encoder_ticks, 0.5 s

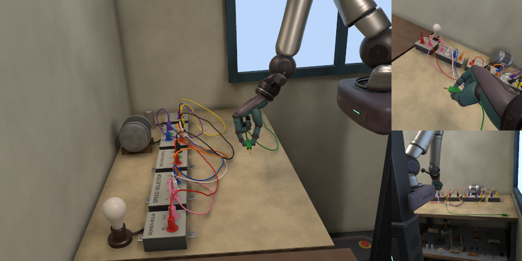R joints 38 36 36 133 -1 -19 -3, 449 54 126, 0 31 -95, 100 -4 -1, 2, tips 15 35 124, 16 59 125, 7 45 62, -10 42 56, -22 41 51. Torso joints 716. Base. Camera 600 985 580, 0 -92 -40, -100 3 -8
2476,2457,2463,3566,2032,1837,2013,2,15,35,124,16,59,125,7,45,62,-10,42,56,-22,41,51,716,0,0,2048

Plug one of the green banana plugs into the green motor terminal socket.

2190,2362,2103,3367,2105,2050,1919,0,18,53,118,19,41,118,7,45,62,-10,43,56,-21,41,52,716,0,0,2048
